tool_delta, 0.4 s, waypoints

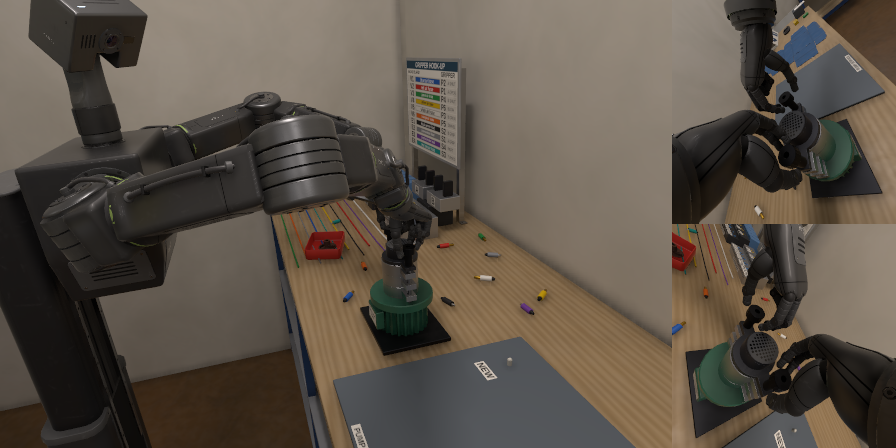R 104 385 801, -1 100 -2, 66 3 75, 34, tips 12 16 104, 21 63 105, 5 63 105, -8 34 49, -18 34 45. L 84 385 909, -1 100 1, -58 -1 82, 35, tips 12 -16 104, 20 -64 105, 5 -63 105, -8 -34 50, -18 -34 45. Base. Camera 604, -3 37 93, 100 9 0

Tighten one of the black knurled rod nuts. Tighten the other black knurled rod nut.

R499502498498499392487t500508500i499492501m501492501r500500506l500499506 L501500499501501411486t500491500i500508500m500508500r500500505l501501506 B500500500
